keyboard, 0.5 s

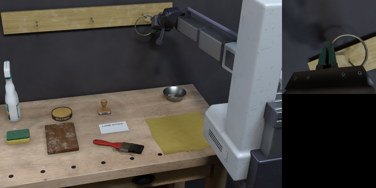R 84 707 1887, -34 61 71, -94 -23 -25, 4. Base. Camera 1075, 1 49 87, 100 -2 0

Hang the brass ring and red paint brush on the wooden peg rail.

> z22
